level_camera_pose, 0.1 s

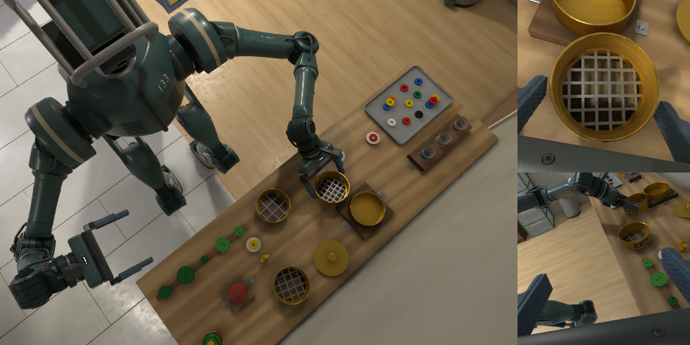R -274 776 70, 79 36 50, 50 9 -86, 110. L 213 1001 257, 46 73 -52, -74 -2 -67, 108. Base. Camera 1047, 0 96 28, 100 0 0
R431694268579536550550509414110 L553750314546573448426498433108 B500500500

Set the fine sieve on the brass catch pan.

L555752312546572448426498433108
